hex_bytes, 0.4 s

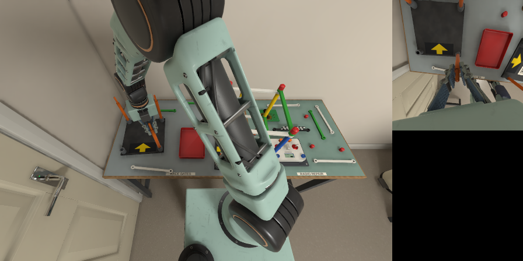R -199 597 386, 0 100 0, 92 0 39, 14. Base. Head 0 57. Camera 808, 0 84 54, 100 0 0

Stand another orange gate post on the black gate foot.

8007FF87F800800800F1D800800800800800
